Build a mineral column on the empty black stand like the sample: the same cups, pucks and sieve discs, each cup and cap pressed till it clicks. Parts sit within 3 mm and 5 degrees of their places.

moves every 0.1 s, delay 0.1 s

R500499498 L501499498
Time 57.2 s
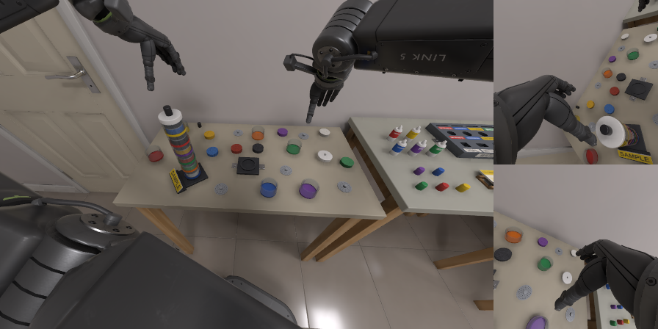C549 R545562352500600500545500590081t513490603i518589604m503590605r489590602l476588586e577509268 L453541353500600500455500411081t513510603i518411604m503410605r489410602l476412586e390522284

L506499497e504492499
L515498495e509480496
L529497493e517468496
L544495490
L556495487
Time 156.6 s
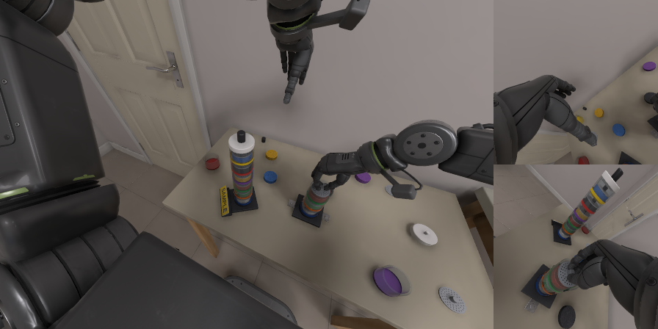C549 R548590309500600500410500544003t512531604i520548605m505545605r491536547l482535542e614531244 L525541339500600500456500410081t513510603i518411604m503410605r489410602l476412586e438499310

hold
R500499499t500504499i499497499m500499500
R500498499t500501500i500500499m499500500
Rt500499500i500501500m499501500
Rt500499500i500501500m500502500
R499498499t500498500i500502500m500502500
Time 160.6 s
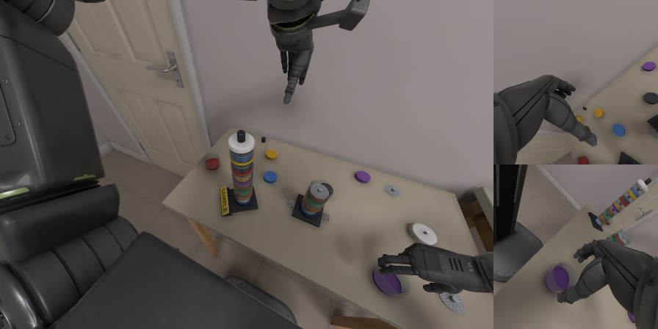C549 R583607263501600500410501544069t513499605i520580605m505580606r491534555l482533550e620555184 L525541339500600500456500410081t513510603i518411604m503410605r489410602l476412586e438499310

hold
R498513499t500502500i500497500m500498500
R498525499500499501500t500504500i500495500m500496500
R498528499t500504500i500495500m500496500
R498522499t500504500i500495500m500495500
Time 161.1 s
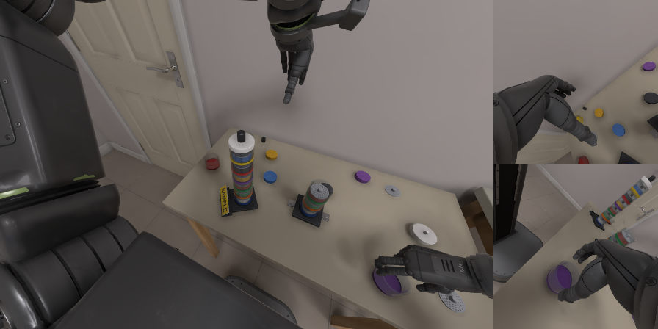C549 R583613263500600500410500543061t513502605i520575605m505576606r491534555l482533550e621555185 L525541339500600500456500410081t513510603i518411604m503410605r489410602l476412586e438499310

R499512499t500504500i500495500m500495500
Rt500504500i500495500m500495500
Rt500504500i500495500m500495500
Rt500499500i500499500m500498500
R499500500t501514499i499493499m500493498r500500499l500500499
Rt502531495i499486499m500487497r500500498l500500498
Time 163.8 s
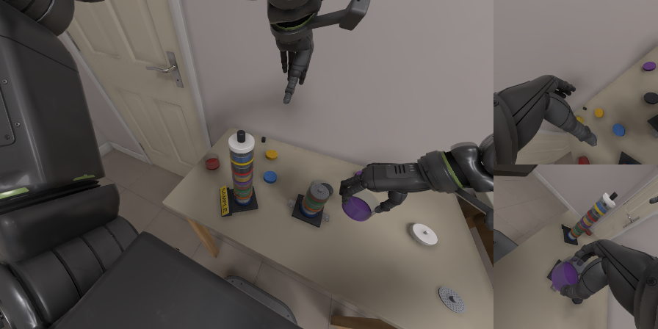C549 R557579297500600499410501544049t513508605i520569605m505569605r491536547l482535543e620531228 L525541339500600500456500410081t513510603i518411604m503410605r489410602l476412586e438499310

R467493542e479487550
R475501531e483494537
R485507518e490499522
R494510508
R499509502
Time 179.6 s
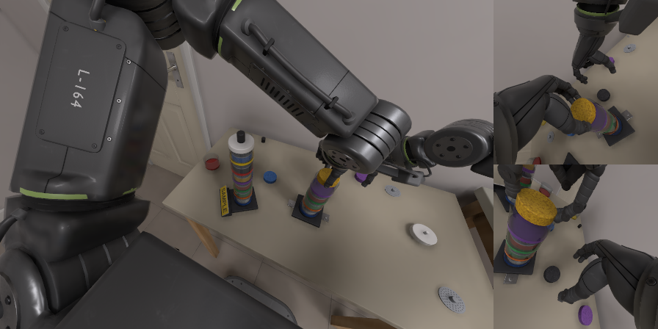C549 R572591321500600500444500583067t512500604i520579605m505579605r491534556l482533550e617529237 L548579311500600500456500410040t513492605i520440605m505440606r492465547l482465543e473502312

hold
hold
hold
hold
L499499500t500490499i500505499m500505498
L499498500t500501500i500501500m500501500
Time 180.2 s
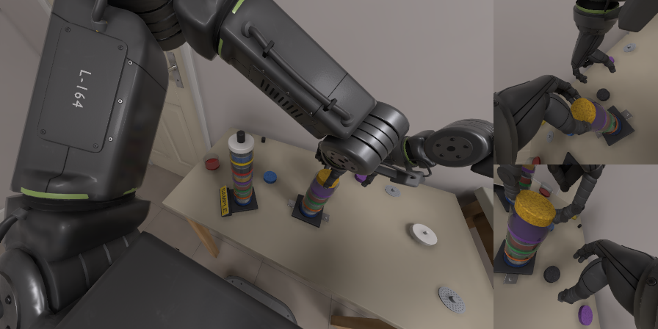C549 R572591321500600500444500583067t512500604i520579605m505579605r491534556l482533550e617529237 L548579310500600500456500410040t513493605i520440605m505440606r492465547l482465543e473502312

Li500499500m500499500
L499497499t500501500i500498500m500498500
L499498499t500501500i500497500m500497500
Lt500502500i500497500m500497500
Lt500505500i500490500m500489500r500501503l500500501
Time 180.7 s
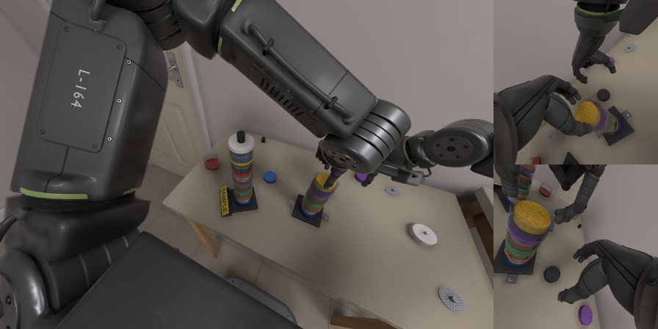C549 R572591321500600500444500583067t512500604i520579605m505579605r491534556l482533550e617529237 L548578310500600500456500410046t513496605i520437605m505437606r492465547l482465543e472502312

Lt500502500l500502505
Lt500498500l500501503
Lt500496500r500500504
R500499500 L497498503t500495500i500507500m500507500r500500505l501501504
R502499500 L494496509501502500500t500491500i500512500m500512500l501501504
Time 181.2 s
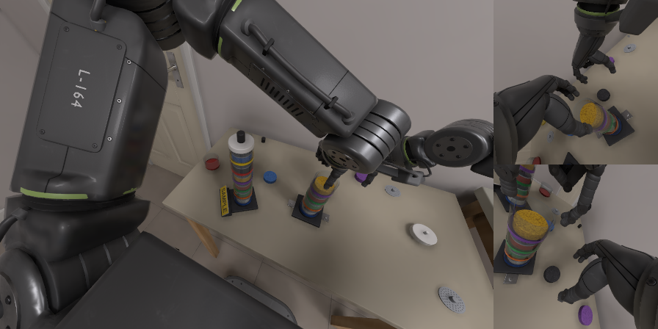C549 R572591321500600500444500583067t512500604i520579605m505579605r491534556l482533550e617529237 L548578311500600500456500410053t513495605i520430605m505429606r492466553l482467547e472502312

L489494520501504500500t500488500i500512500m500512500
R499499500 L483494532500506500500t500489500i500505500m500506500
R496499499500501499500 L476495544500507500500t500499500i499502500m500502500e459510516
L471496553500509500500t500495499i499505499m500505498r500500499l500500499e452514517
L467498557500510500500t500497500i500502500m500502500r499500500l500499500e449517516
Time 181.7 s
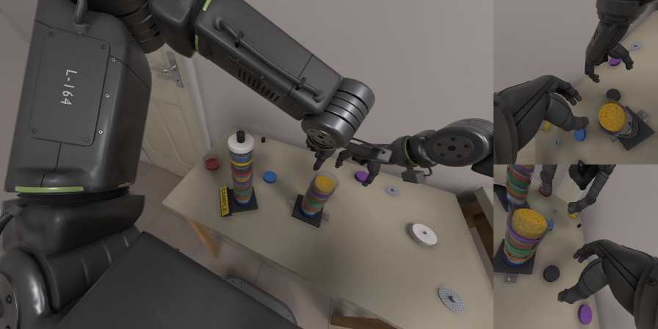C549 R572591321500600500445500583067t512500604i520579605m505579605r491534556l482533550e616529237 L542576324500600500449500414030t513484605i520442605m505441605r492466555l482467550e460505317

L465499558500510500500t500495500m500501500l500499500
L463501557501510500500t500496500i500502500m500502500
L461504556501510500500t500489497i499505498m500506498r500500498l500500498
L459508554501510500500t499500500i500499500m500499500r501500500l500501500
L457511552501510500500m500497501e454536508
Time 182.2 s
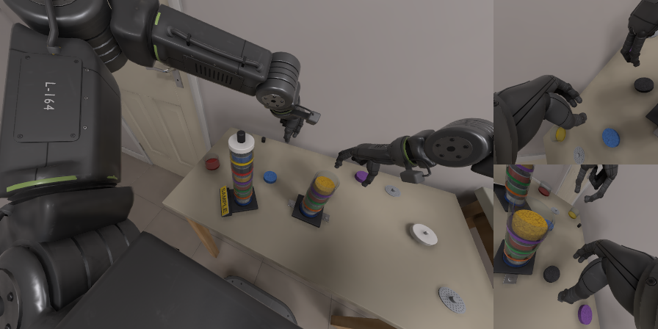C549 R572591321500600500445500584067t512500604i520579605m505579605r491534556l482533550e616528237 L527577347500600500437500422016t513474603i519446604m505446604r491466554l482467549e439514322

L455518547500510500500t500505501m500497501
L453525542500510500500
L453533533500510500500e461543502
L454541524501510500500
L457548513501511500500
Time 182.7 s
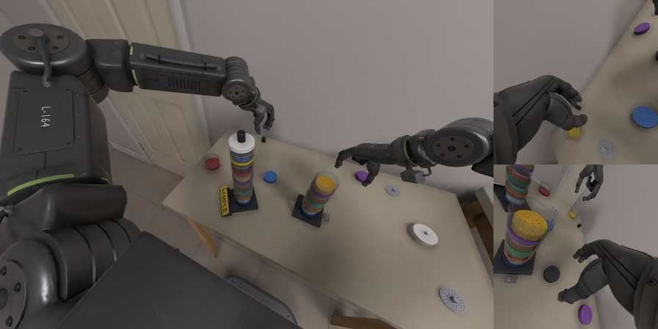C549 R572591321500600500445500584067t512500604i520579605m505579605r491534556l482533550e617528237 L509588364500600500427500432024t513479604i520442605m505443605r492466555l482468550e421531324

R500500499 L461554503501511500500e469542494
L468553495501510500500
L475548490500508500500
L482538490500506500500
L489527492500504501500
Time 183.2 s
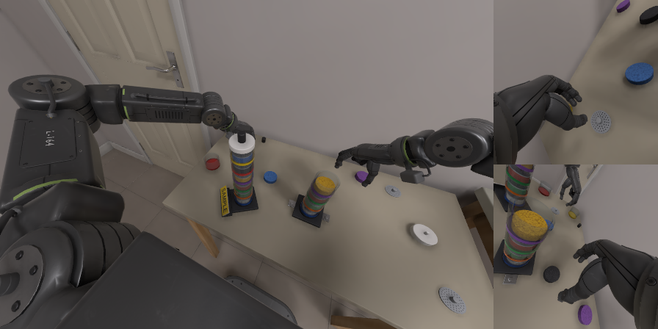C549 R572591321500600500445500584067t512500604i520579605m505579605r491534556l482533550e617529237 L497608363501600500418501442024t513479604i520442605m505443605r492466555l482468550e411544321

L494517494
L498510497
L499505498
hold
hold
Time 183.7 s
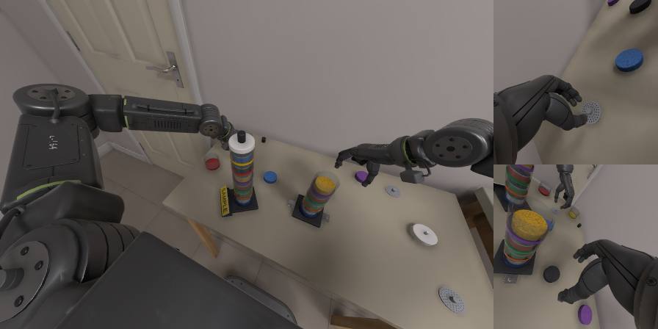C549 R572591321500600500445500584067t512500604i520579605m505579605r491534556l482533550e617529237 L495613362500600500417500444024t513479604i520442605m505443605r492466555l482468550e410546321

hold
hold
hold
L501499499
L502499498
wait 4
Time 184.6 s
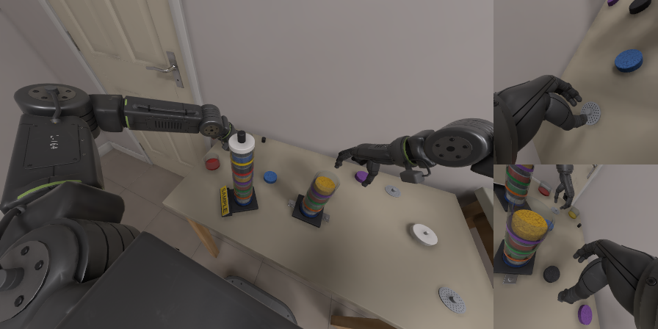C549 R572591321500600500445500584067t512500604i520579605m505579605r491534556l482533550e617529237 L495613362500600500417500444024t513479604i520442605m505443605r492466555l482468550e410546321

L500510498500501499500t500496500i500505500m500505500
L501519498
L501522498t500496500i500505500m500505500
L501518498t500497500i500505500m500505500e505511504
Lt500497500i500505500m500505500e502509502
L500504499t500497500i500506500m500505500
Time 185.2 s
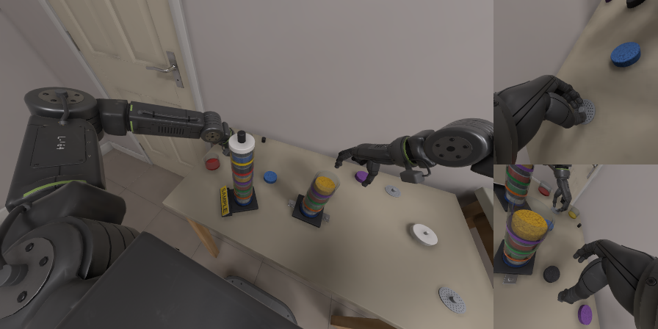C549 R572591321500600500445500584067t512500604i520579605m505579605r491534556l482533550e617529237 L496620362501600500417500445012t513474604i520449606m505450605r492466555l482468550e411549322

Lt500496500i500506500m500505500
Lt500498500i500506500m500501500
Lt500497499i500501499m500501499
Lt500492497i499502498m500503498r500500499l500499499
Lt501487496i498503498m499506497r500500497l501500498
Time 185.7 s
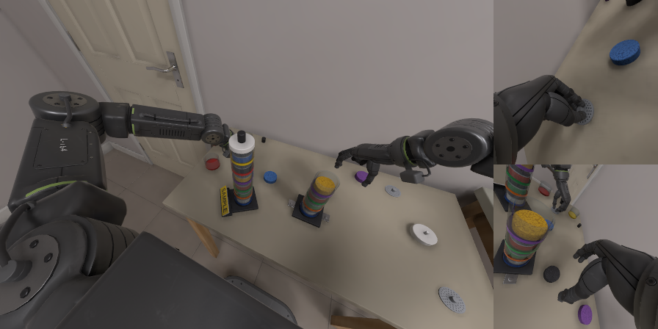C549 R572591321500600500445500584067t512500604i520579605m505579605r491534556l482533550e617529237 L496620362501600500417501445006t513473604i520455606m506453605r492466555l482468550e411550322

Lt501492498i499502499m499504498l501500498
Li499503499r500500498l501500498
Lr499500498l501500498
Lr499500498l500500498
hold
L501495500t500493498r500500498l500500498
L503487501500499501500
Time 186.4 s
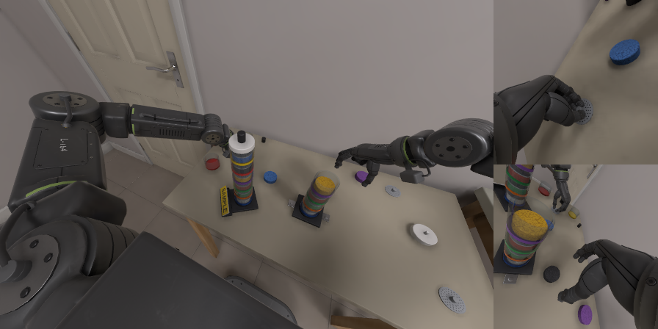C549 R572591321500600500445500584067t512500604i520579605m505579605r491534556l482533550e617529237 L496620362501600500417501445005t513471604i519455605m505453605r491466551l482467546e411550322

L508474504500497501500
L514461507500494501500r500499498l500499499
L521449508500492500500
L527442507500491500500e521475509
L533439500500490500500
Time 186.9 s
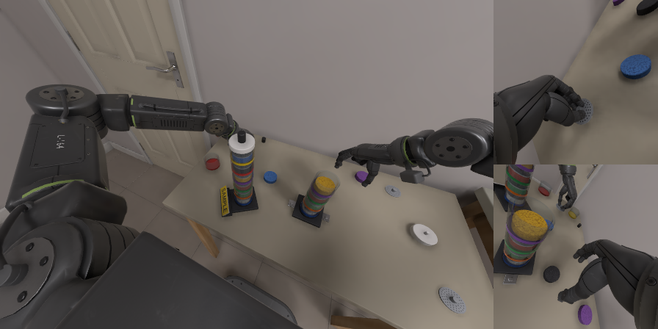C549 R572591321500600500445500584067t512500604i520579605m505579605r491534556l482533550e617529237 L501608364500600500421500439005t513471604i519455605m505453605r492465548l482466544e415545324

L538439492501489500500
L542443481501489500500
L544449472501489500500t500492497i499504498m500505498r500499499l500499499e536468508
L544456463500490500500t500491497e539468506
L544463456500490500500t500490496i499505498m500506497r500499499e542468504
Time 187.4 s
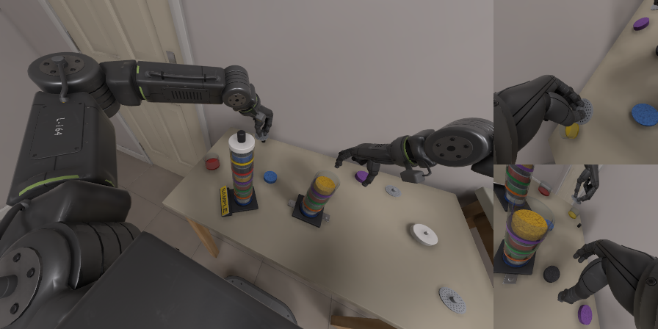C549 R572591321500600500445500584067t512500604i520579605m505579605r491534556l482533550e617528237 L516585359500600500430500428004t513471604i519455605m505453605r492465547l482466543e428532327

L543471449500490500500e544470502
L542477444500489500500e547472501
L540483440500489499500e551470497
L538488437500489499500e554461488
L536493436500490500500e558453477
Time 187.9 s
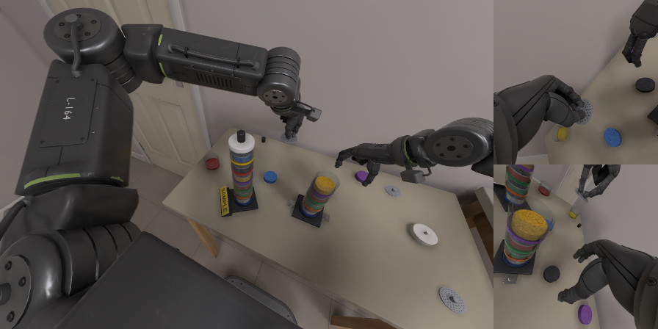C549 R572591321500600500445500584067t512500604i520579605m505579605r491534556l482533550e616528237 L534574338500600500442500419004t513471603i519455605m505454605r492464547l482465543e447519326

L534496435500490500500e561450468
L530498439500490500500e558457464
L525500446500491500500e550470469
L517504459499493500500e538484478
L510506474
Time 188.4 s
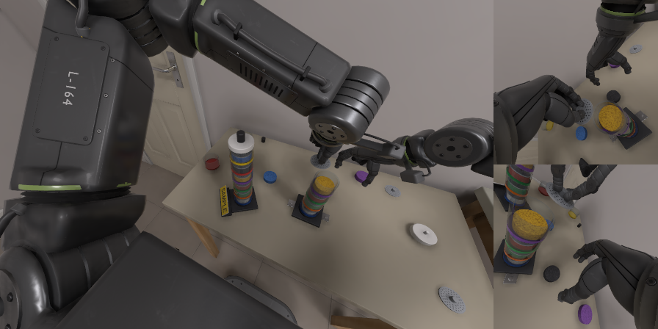C549 R572591321500600500445500584067t512500604i520579605m505579605r491534556l482533550e616528237 L546573314499600501454500411004t513471603i519455605m505454605r492464547l482465543e468503314

L504508487499498499500
L501506495t499490497
L499504498
L499502499
hold
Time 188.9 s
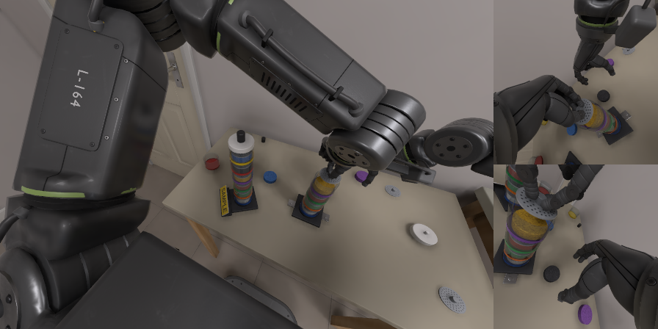C549 R572591321500600500445500584067t512500604i520579605m505579605r491534556l482533550e616528237 L549575309500600500456500410004t513471604i519455605m505454605r492464547l482465543e472503313

hold
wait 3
L498500500
L497500500
hold
hold
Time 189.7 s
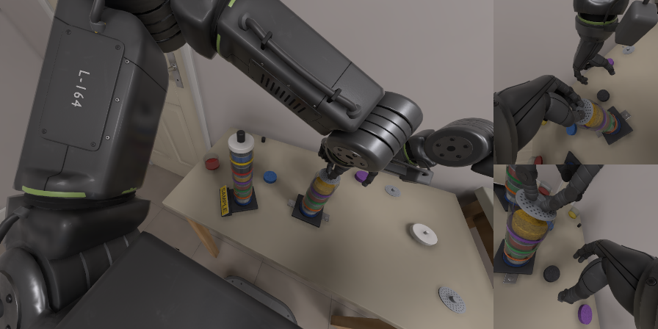C549 R572591321500600500445500584067t512500604i520579605m505579605r491534556l482533550e616528237 L548576309500600500456500410004t512471604i519455605m505454605r492464547l482465543e472503313

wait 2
L499501499
L499503499
L498506499
L498507499
L498508499
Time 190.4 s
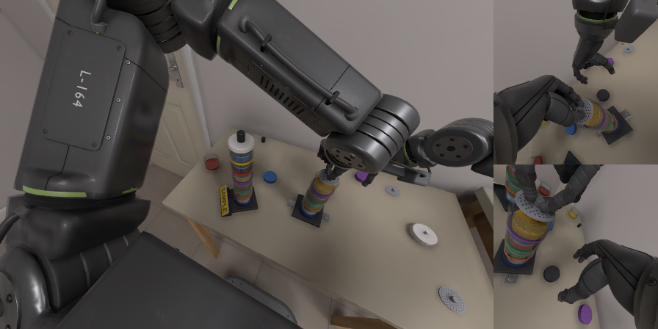C549 R572591321500600500445500584067t512500604i520579605m505579605r491534556l482533550e616528237 L548577309500600500456500410004t512471604i519455605m505454605r492464547l482465543e472503314

L499509499
L499508499
L499506499
L499504500
hold
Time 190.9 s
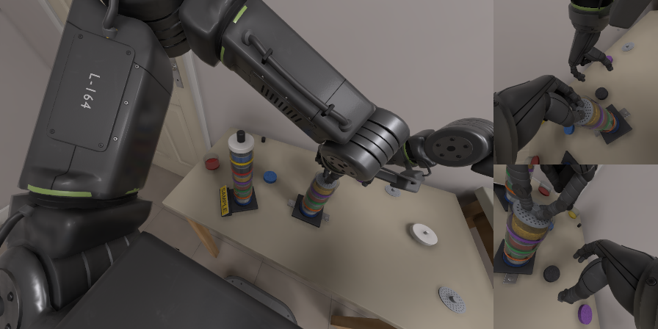C549 R572591321500600500445500584067t512500604i520579605m505579605r491534556l482533550e616528237 L548580309500600500456500410004t512471604i519455605m505454605r492464547l482465543e473505314

hold
L499499499
L499499499
hold
Lt500495499i500502500m500503499
Lt499500500i500501500m500501500
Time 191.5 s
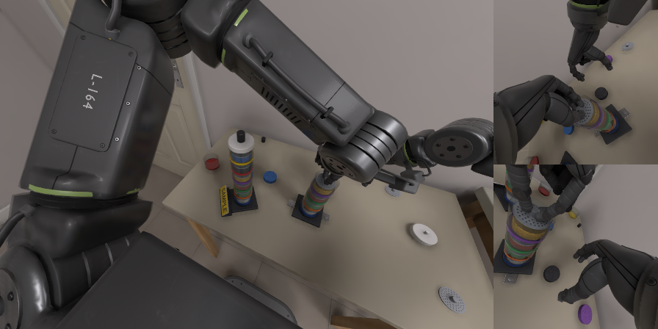C549 R572591321500600500445500584067t512500604i520579605m505579605r491534556l482533550e616528237 L548581309500600500456500410004t512471604i520455605m505453605r492464547l482465543e474505314

L499498499t500501500i500499500m500499500
L499497499t500501500i500498500m500498500
Lt500502500i500497500m500497500
hold
Li500497500m500498500r500500501l500500501
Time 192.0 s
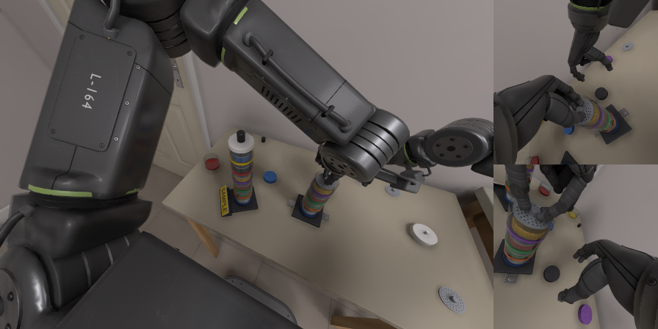C549 R572591321500600500445500584067t512500604i520579605m505579605r491534556l482533550e616528237 L548580309500600500456500410010t512474604i520452605m505450605r492464547l482465543e473505314

Lt501500500i500496500m500497500r500500503l500500502
Lr500501503l500501502
Lr500502505l501502505
R499499499500499500500 L498498500t500502500i500496500m500497500r500500503l500501503
R500498498500498500500 L497493502t500508500i500491500m500492500r500500503l500500503
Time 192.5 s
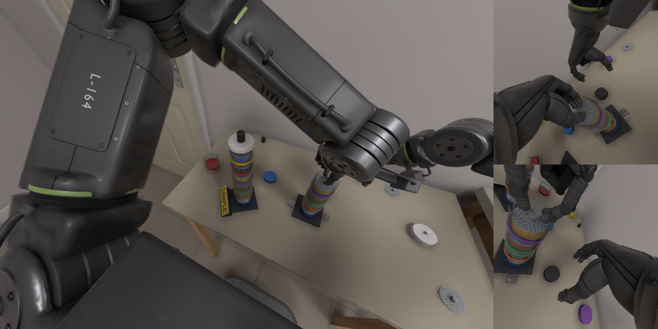C549 R572591321500600500445500583067t512500604i520579605m505579605r491534556l482533550e616529237 L548580309500600500456500410015t513475604i520448605m505447605r492466552l482467547e473505314

R500498497499496500500 L493486506t500513500i500486500m500487500
R499499498499498500500 L484482515t500516500i500483500m500484500r500500502l501501502
R498500500500501500500 L472481526t500518500i500483500m500483500l501500501e461496506
R497500501 L462482537t500515500i500486500m500486500r500500501
R497500501 L455483543t500509500i500492500r500501501l500500501
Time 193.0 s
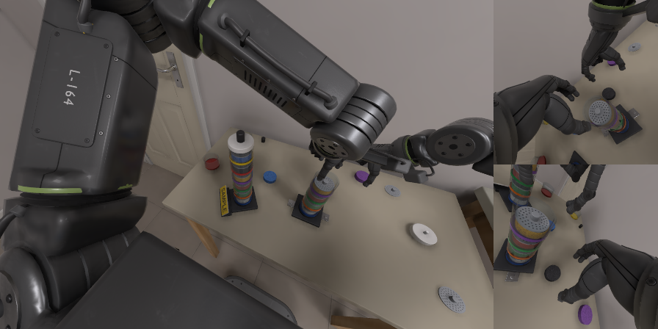C549 R572591321500600500444500583067t512500604i520579605m505579605r491534556l482533550e616529237 L541574316500600500456500410061t513497604i520423606m505424606r492465555l482467549e462503316

L452484545
L450486545e438513505
L449489545e439516501
L448490545e441519498
L447494543e443523497
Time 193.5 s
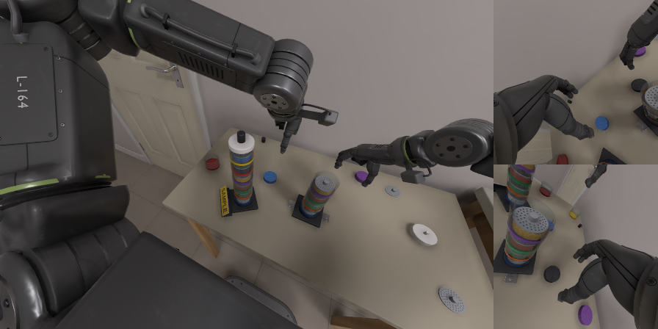C549 R572591321500600500444500583067t512500604i520579605m505579605r491534556l482533550e617529237 L522569335500600500456500410068t513501604i520420606m505420606r492466555l482467550e436509318

L445497542
L444502541501499501500
L444506539
L444511536
L443517533
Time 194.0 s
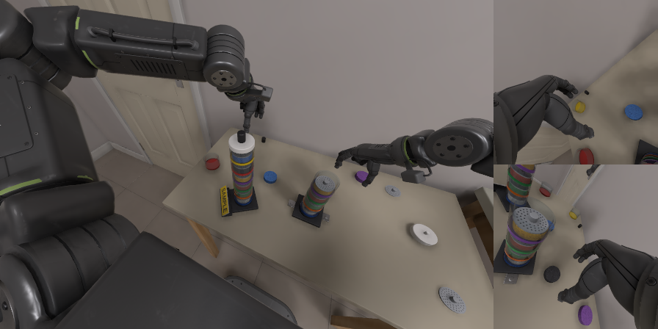C549 R572591321500600500444500583067t512500604i520579605m505579605r491534556l482533550e617529237 L500569352500600500456500410068t513501604i520420606m505420606r492466555l482467550e414521315

L444525528
L445532522e459550485
L448540514e464552483
L452546507e467552480
L458552499
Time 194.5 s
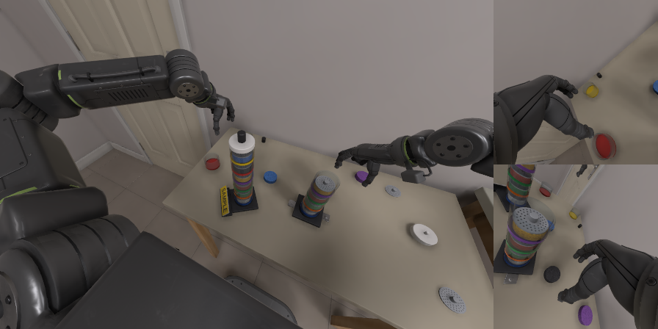C549 R572591321500600500444500583067t512500604i520579605m505579605r491534556l482533550e617529237 L478583361500600500456500410068t513501604i520420606m505420606r492466555l482467550e398541309

L465555492
L473551488
L481544486
L488532488
L494522491
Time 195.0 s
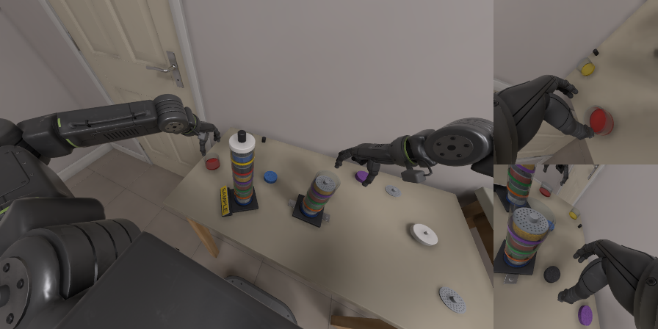C549 R572591321500600500444500583067t512500604i520579605m505579605r491534556l482533550e617529237 L467603358500600500457500410068t513501604i520420606m505420606r492466555l482467550e390554300

L498513495
L499508497
hold
hold
hold
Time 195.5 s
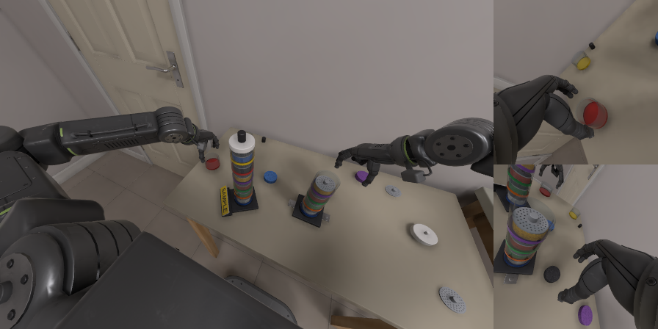C549 R572591321500600500444500583067t512500604i520579605m505579605r491534556l482533550e617529237 L466606357500600500457500410068t513501604i520420606m505420606r492466555l482467550e390555300

hold
hold
hold
L502499498
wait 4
L501513500500501500500t500495500i500504500m500504500
L501525500
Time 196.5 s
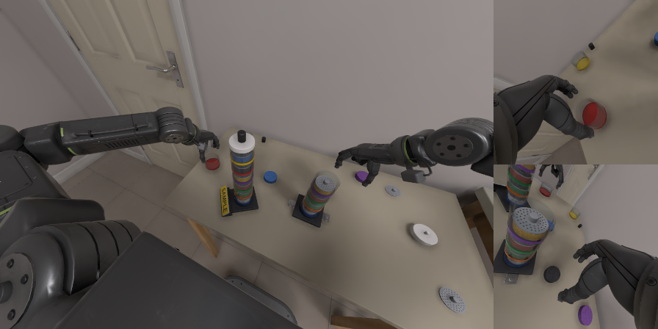C549 R572591321500600500444500583067t512500604i520579605m505579605r491534556l482533550e617529237 L467606356500600500457500410068t513501604i520420606m505421606r492466555l482467550e390554300

L501528500t500495500i500504500m500505500
L501522499t500495500i500504500m500505500
L500512498t500495500i500504500m500505500
Lt500495500i500504500m500505500
L500501499t499500500i500504500m501500500
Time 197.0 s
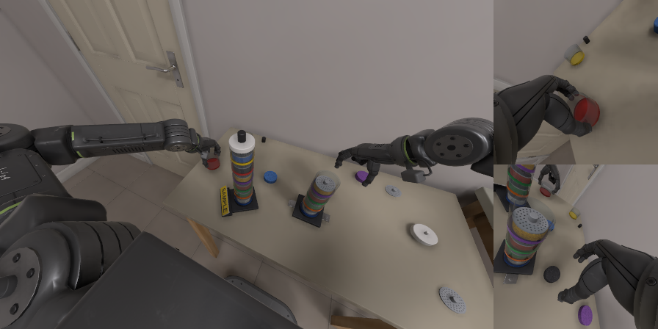C549 R572591321500600500444500583067t512500604i520579605m505579605r491534556l482533550e617529237 L467615357500600500456500410053t513493604i520427606m505428606r492466555l482467550e391554301

Lt500499500i500499500
Lt501484499i500506500m500508499r500500499l500500499
Lt502468494i499514499m499516497r500500497l500500498
Lt504459488i498521497m499521494l501500498
Lr500500498l501500498
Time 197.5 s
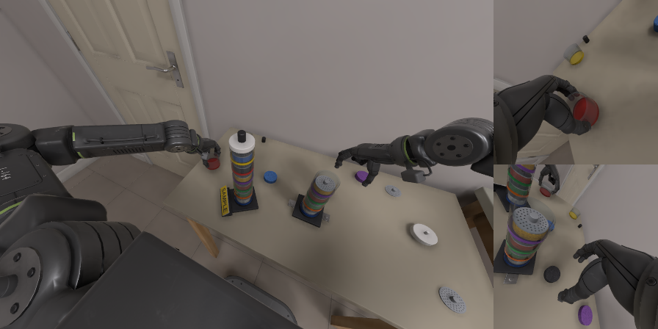C549 R572591321500600500444500583067t512500604i520579605m505579605r491534556l482533550e617529237 L467616357500600500456500410049t513491604i520429606m505429605r492466553l482467549e391554302

Lt503460487i498522496m500523494r500500498l501500498
Lr500500498
Lr500500498l500500498
hold
L500495500r500500498l500500498
L501486501
L504472504500500499500
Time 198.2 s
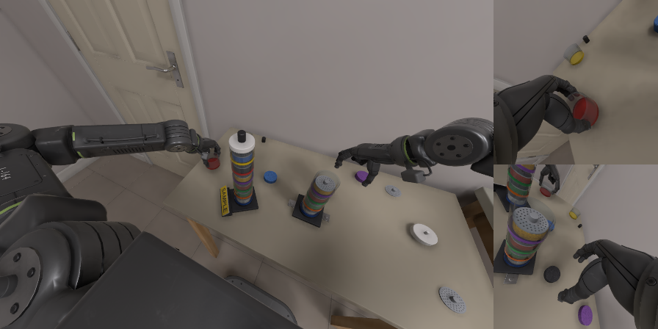C549 R572591321500600500444500583067t512500604i520579605m505579605r491534556l482533550e617529237 L467614357500600500456500410048t513490605i520430606m505429605r492467549l482467545e391554302

L508459507r499499499l500499499
L513447510
L518439511
L524435508
L530434504r500499499l500499499
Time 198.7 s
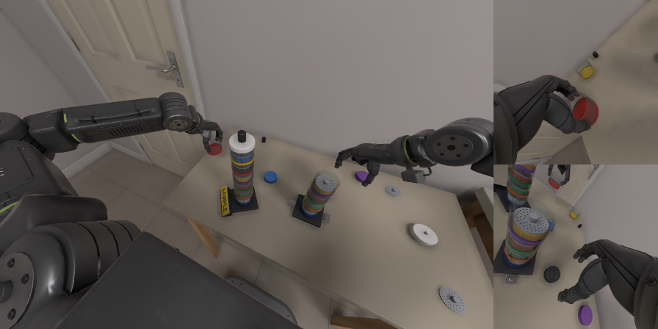C549 R572591321500600500444500583067t512500604i520579605m505579605r491534556l482533550e617529237 L472594361501600500456500410048t513490605i520430606m505429605r491466548l482466544e394549305

L537438498
L544443491
L551452484
L556461476e542462525
L559470469e545454519
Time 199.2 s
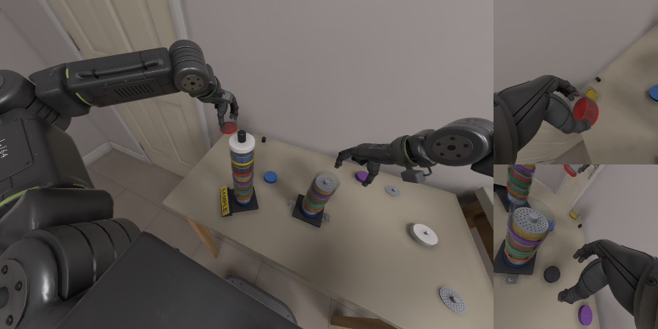C549 R572591321500600500444500583067t512500604i520579605m505579605r491534556l482533550e617529237 L490572358500600500456500410048t513490605i520430606m505429605r491465547l482465543e407536316

L560479463e548450514
L559486458e551449509
L558491455e554452505
L556495453e557457502
L555498452e561457496
